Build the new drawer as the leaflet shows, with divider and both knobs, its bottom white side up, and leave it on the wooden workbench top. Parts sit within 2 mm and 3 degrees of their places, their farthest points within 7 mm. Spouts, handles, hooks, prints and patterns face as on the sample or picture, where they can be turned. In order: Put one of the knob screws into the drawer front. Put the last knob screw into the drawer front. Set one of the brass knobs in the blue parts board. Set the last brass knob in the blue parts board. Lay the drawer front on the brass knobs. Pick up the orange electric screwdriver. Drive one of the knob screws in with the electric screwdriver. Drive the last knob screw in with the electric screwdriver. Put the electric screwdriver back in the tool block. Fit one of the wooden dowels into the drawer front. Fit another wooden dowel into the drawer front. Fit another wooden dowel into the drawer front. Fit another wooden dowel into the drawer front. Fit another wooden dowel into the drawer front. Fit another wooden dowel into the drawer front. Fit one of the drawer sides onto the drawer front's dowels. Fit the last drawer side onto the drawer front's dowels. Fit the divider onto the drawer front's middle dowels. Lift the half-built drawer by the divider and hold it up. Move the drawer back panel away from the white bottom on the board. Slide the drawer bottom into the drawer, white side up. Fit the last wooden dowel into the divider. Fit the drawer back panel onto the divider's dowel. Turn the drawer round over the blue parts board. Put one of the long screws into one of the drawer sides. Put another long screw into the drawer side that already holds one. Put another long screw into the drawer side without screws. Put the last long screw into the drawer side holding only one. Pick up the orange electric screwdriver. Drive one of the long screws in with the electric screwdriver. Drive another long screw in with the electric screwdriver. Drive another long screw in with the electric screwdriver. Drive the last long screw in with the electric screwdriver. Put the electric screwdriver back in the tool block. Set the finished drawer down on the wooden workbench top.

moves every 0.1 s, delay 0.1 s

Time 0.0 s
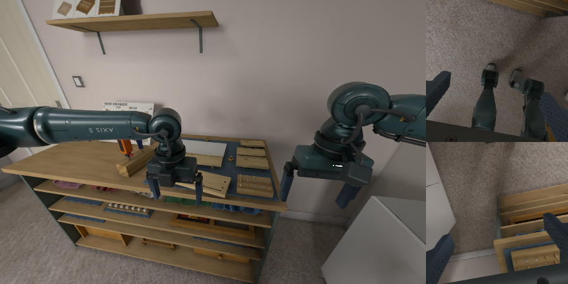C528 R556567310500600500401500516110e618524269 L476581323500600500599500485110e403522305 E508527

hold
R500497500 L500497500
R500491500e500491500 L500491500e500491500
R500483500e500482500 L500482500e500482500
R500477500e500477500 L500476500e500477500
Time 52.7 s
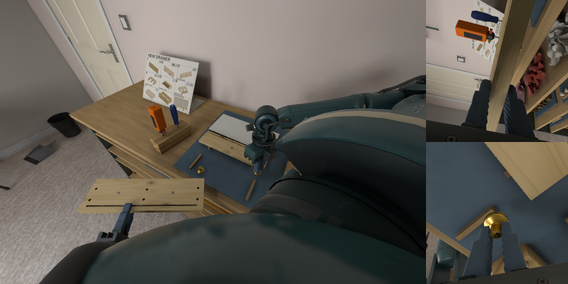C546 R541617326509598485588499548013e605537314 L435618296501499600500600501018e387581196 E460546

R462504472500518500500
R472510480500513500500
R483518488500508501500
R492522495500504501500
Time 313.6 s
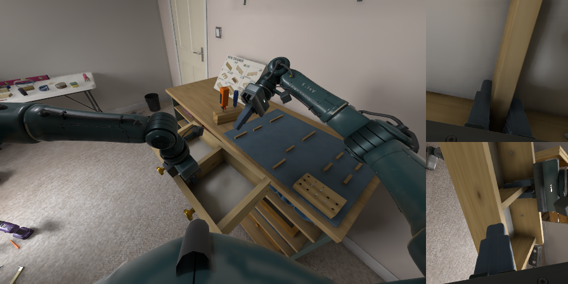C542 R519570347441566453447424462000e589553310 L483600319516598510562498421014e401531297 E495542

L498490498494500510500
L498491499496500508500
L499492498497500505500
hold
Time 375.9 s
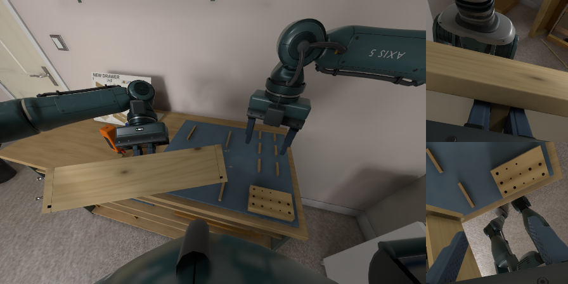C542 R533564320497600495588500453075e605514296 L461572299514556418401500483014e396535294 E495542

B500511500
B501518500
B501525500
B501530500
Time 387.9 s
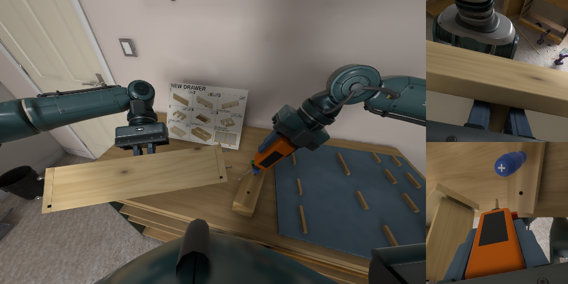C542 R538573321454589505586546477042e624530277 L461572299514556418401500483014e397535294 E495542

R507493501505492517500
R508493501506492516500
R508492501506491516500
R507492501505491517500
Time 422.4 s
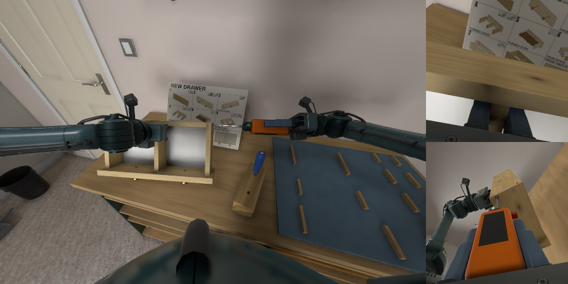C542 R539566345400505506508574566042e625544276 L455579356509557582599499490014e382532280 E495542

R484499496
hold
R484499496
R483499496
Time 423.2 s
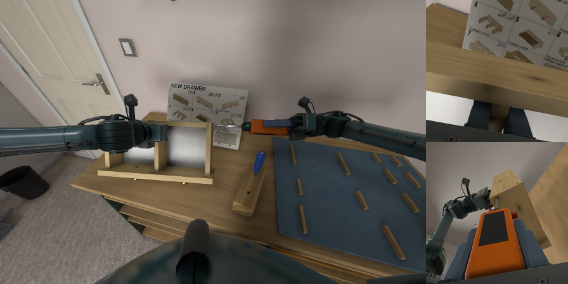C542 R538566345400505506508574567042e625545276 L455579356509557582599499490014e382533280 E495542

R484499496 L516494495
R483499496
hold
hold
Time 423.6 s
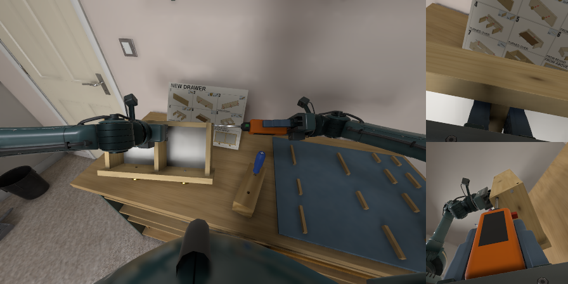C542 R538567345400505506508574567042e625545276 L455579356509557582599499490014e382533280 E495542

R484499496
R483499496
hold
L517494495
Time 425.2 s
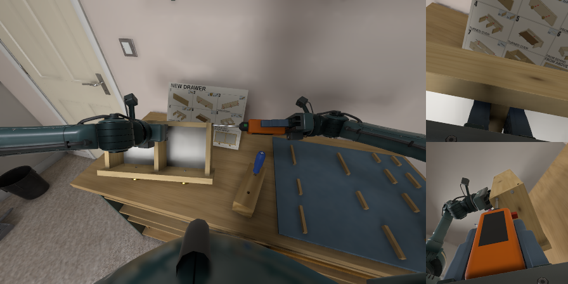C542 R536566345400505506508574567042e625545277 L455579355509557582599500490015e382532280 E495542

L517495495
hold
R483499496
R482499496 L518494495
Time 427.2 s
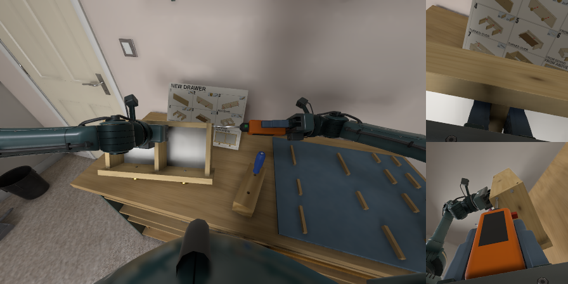C542 R538567344400505505508575566042e625545276 L455579356508556583600500490014e383533281 E495542

R529498496
R527498497
R521499498
R512499498
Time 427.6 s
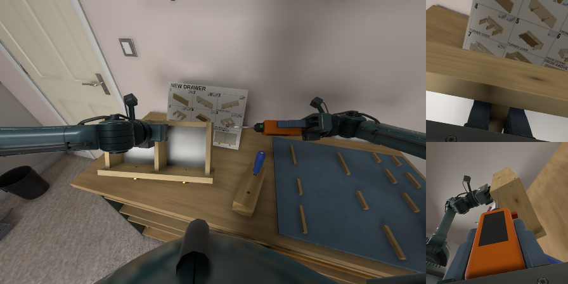C542 R549566343400506505508575566042e627544272 L455579356508556583600500490014e382532281 E495542

hold
hold
hold
hold
R499499498499502498500
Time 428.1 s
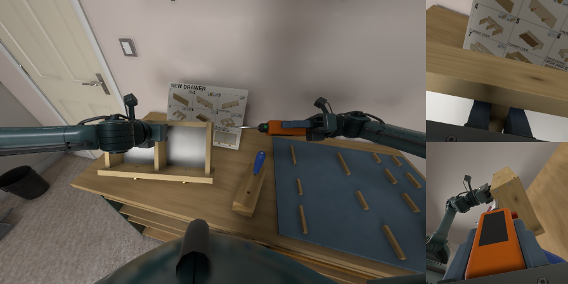C542 R551566343400506505508575566042e627544271 L455579356508556583600500490014e382532281 E495542

R497500497497504496500
R495501495494505492500
R494502493492506490500
R493502492491508489500
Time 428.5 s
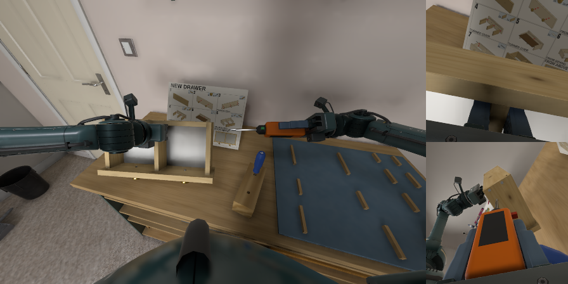C542 R549567342402515511519578560042e629542268 L455579356508556583600500490014e382532281 E495542

R493503492490509488500
R493503492490509487500
R493503492490508487500
R494502492490508488500
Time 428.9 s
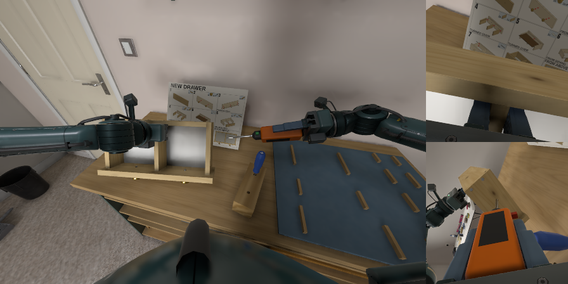C542 R546569339409536520541580544042e631540262 L455579356508556583600500490014e382532281 E495542

R494502491490509488500
R494502491490509488500
R494503491490509488500
R494503491490508487500e497492506
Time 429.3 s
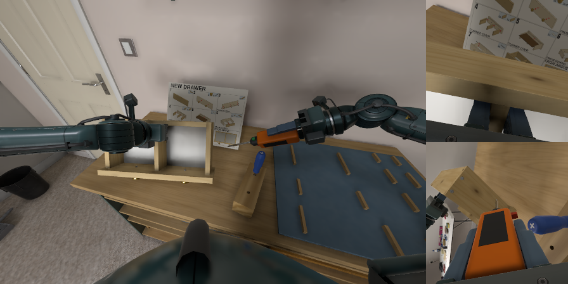C542 R543570336420555524560576526042e631538261 L455579356508556583600500490014e382532281 E495542

R494502490490508487500e496489510
R494502490490509488500
R495502490490509488500
R495502491490509487500
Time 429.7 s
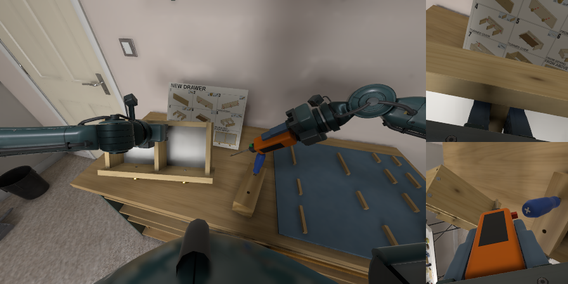C542 R541572332435572524575565507042e630534265 L455579356508556583600500490014e383532281 E495542

R495502490490509487500
R495502490490509488500
R496501489490509488500
R496501489490509487500
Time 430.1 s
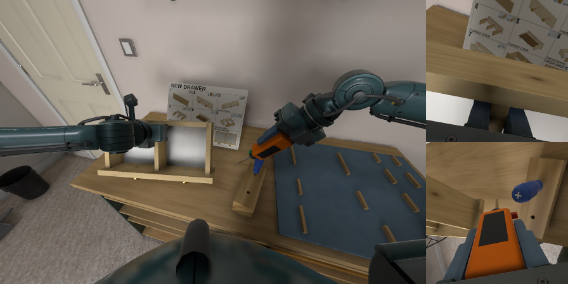C542 R538573328454586520586549487042e626529273 L455579356508556583600500490014e382532281 E495542

R495500490490509487500
R495500490490509488500
R496500489491509488500
R496500488491509487500
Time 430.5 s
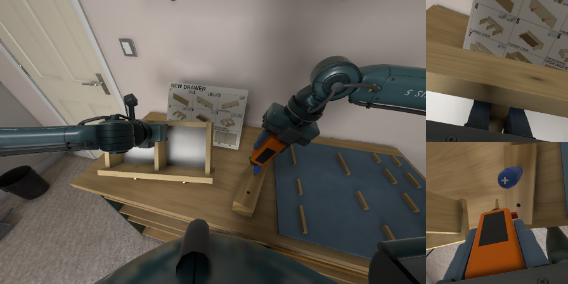C542 R536573324473596511591529469042e619522283 L455579356508556583600500490014e383532281 E495542

R495500489490509487500
R495502490491508489500
R496505491493506491500
R498510494496504494500
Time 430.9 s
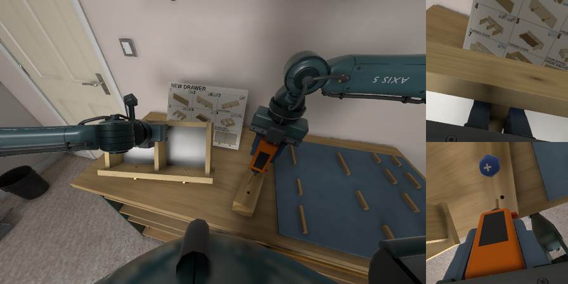C542 R534575320492600500589507455042e610516292 L455579356508556583600499490014e383532281 E495542

R499514497498502498500
R500510499
hold
R500499499
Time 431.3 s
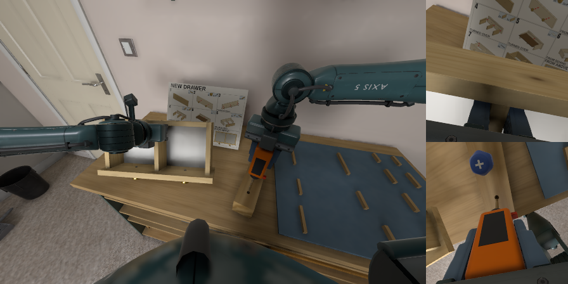C542 R533579319495600497588503453042e606517295 L455579356508556583600500490014e382532281 E495542

hold
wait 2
R500503499
R501507499500500499500
R501508499
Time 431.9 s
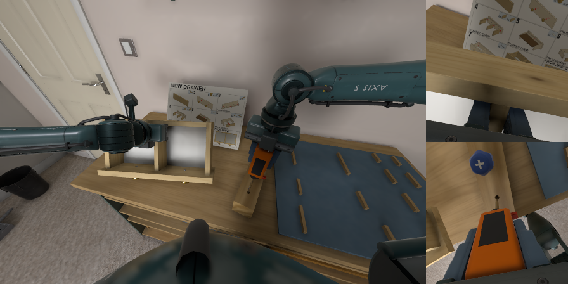C542 R533580319495600497588503453042e606517295 L455579356508556583600500490014e382532281 E495542

R500506500
R500506499
R500505499
R500503499
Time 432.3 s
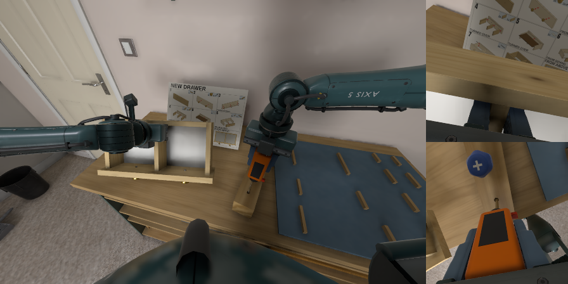C542 R533584319496600497588502453042e606518296 L455579356508556583600500490014e382532281 E495542

hold
hold
hold
R500506499e499500501
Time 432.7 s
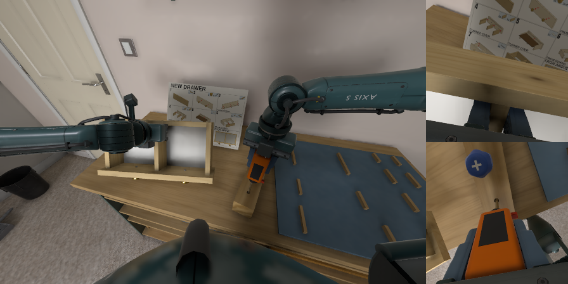C542 R533585319496600497588502453042e606519297 L455579356508556583600500490014e382532281 E495542

R500515499e498503503
R500520499e498507504
R500522500e497510505
R500521500e496508505
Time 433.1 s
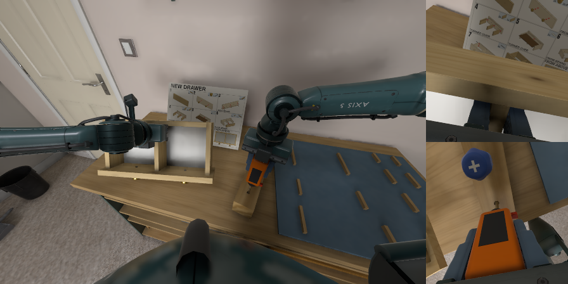C542 R533591319496600497588502453042e605521298 L455579356508556583600499490014e383532281 E495542

R500517499
R500509499
R500503499500500500524
hold
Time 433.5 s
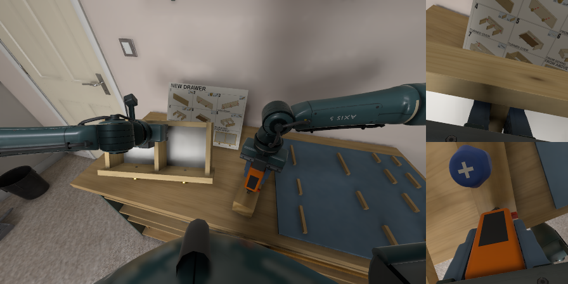C542 R533599319496600497588502453042e605523299 L455579356508556583600500490014e382532281 E495542

hold
hold
hold
hold
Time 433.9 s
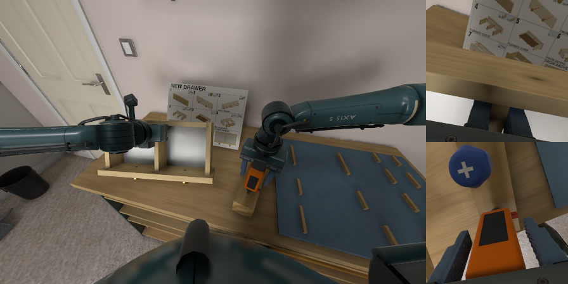C542 R533599319496600497588502453066e605523299 L455579356508556583600500490014e382532281 E495542

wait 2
R500493499 L504501491497502501500
R500485499 L508506482496504501500
R501476499 L512511472494507501500
R501468499 L515515467492508501500e497500497
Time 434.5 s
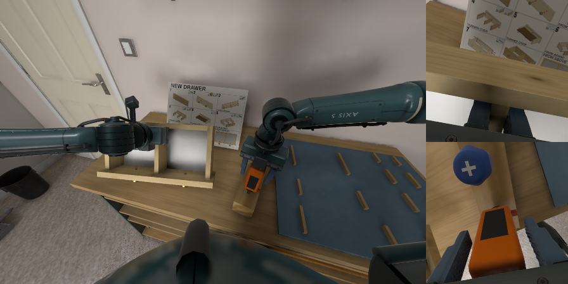C542 R533595319496600497588502453066e605522299 L456581352510558581599500487014e382532280 E495542

R500464500 L515519467491508502500e500500500
R500465500 L514521472492507502500e502503503
R501473500 L508524486492505502500e504505505
R500482500 L504526499492502502500e508505509
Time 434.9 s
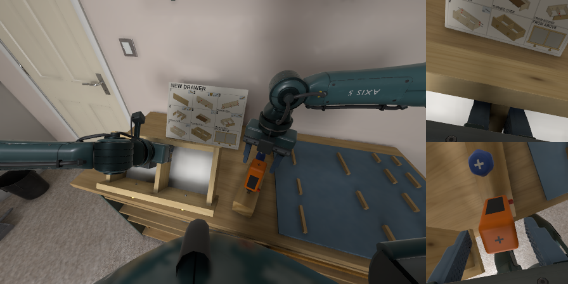C542 R533581319496600497588502453066e606517296 L462589340518566573597500476014e382534280 E495542

R500491499e500500499 L502527507490500502500e512503514
Re499497500 L504524511487500503500e515499517
L504522513484500504500e519493519
L504523513483500505500e521492520
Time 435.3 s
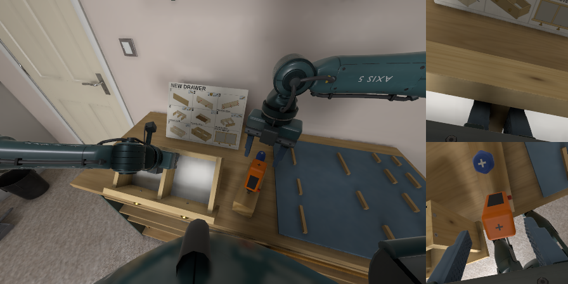C542 R533576319496600497588502452066e606515295 L464602342517576563596500474014e386537285 E495542

L504522514482500505500e523494520
Re499501500 L504521513482500505500e526499521
L504520512482499504500e525503518
L503521511483499503500e526506517
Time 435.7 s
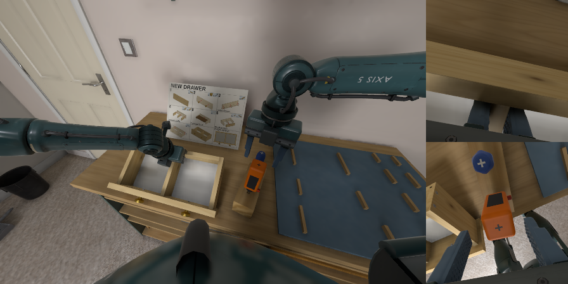C542 R533576319496600497588502453066e606515295 L466613348510590541596501474014e397535294 E495542

R500500500 L503521510483499502500e525508515
L503522508485499502500
L503519505488500501500
L502516504491499500500
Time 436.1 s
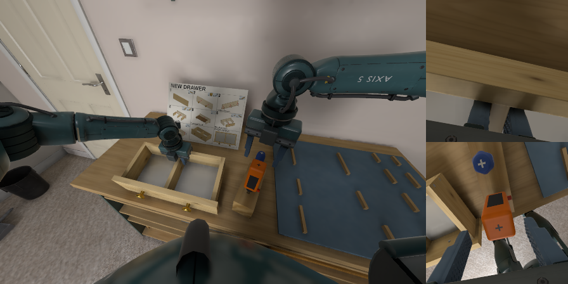C542 R533576319496600497588502453066e606515295 L467622353503599516596501473015e409539302 E495542

L500513504493499500500
L500512504494499500500
L500511503495499500500
L500509503496499499500
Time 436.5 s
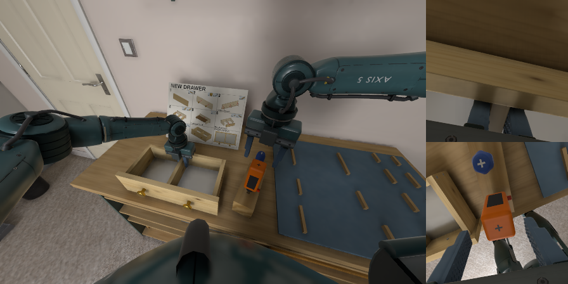C542 R533576319496600497588502453066e606515295 L467628354499600501596501473014e418545305 E495542

L500506502
hold
L500505499499500498500
hold
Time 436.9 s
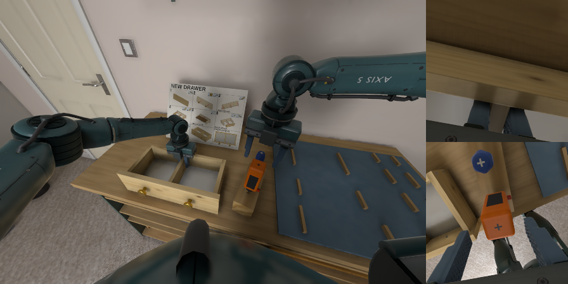C542 R533576319496600497588502453066e606515296 L468630356498600498596501474015e421546306 E495542

hold
hold
hold
R500500502
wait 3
L500506499500500499526
hold
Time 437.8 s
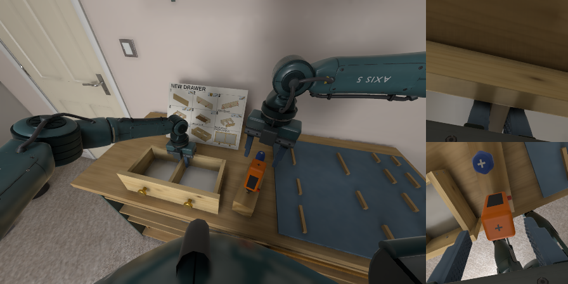C542 R533576320496600497588502453066e606515296 L468629356498600498596501474015e421546306 E495542

hold
hold
hold
hold
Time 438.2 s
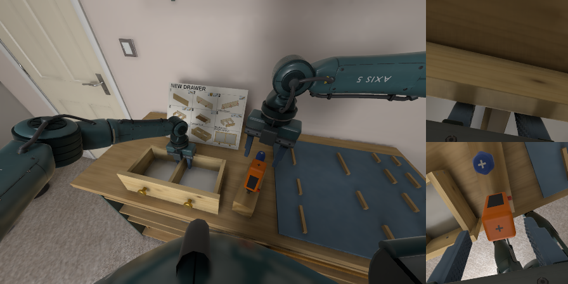C542 R533576320496600497588502453066e606515295 L468631355499600498596501474041e420547306 E495542

L499495500
L500486500
L500472500
L500459499e492474499
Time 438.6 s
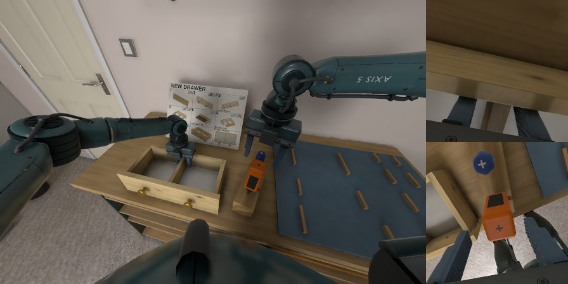C542 R533576320496600497588502453066e606515295 L468628355499600498596500474041e420546305 E495542

L500452492
L502451481
L503457470
L503466462e480476489
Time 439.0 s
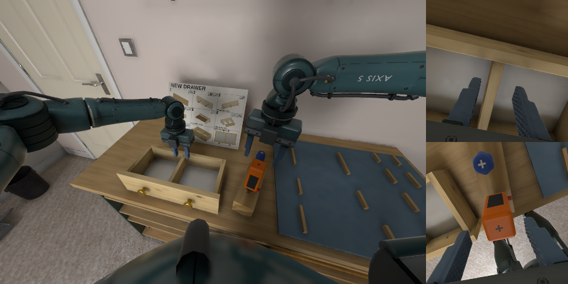C542 R533576320496600497588502453066e606515295 L468609351499600498597500474041e414534304 E495542

L503475463e483478489
L502482472e489485492
L502490482
L501496493
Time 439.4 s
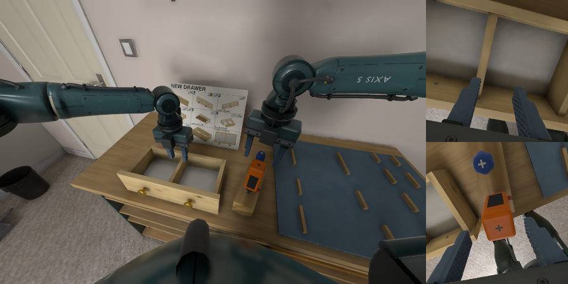C542 R533576320496600497588502453066e606515296 L469597337499600498597501474041e407525299 E495542

hold
hold
hold
hold
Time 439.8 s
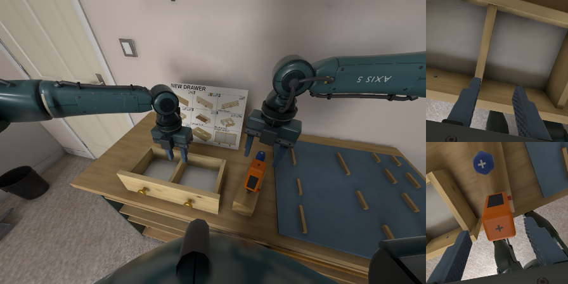C542 R533576320496600497588502453066e606515295 L469596335499600498597500474041e406525299 E495542

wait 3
R500492496 L501492496
R501482490 L501482490
R502471483 L501470483
R502465480 L501465479
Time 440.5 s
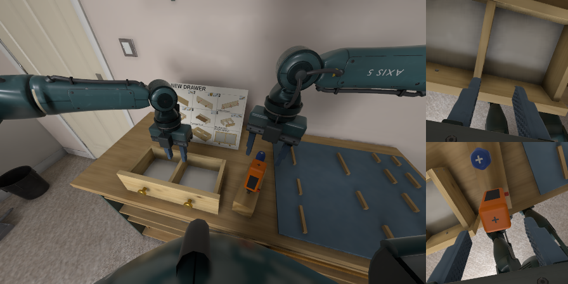C542 R533571317496600497588502452066e606513294 L469591332499600498597500474041e405523298 E495542

R502469482 L501468481
R501478487 L501478487
R501488494 L501489494
hold
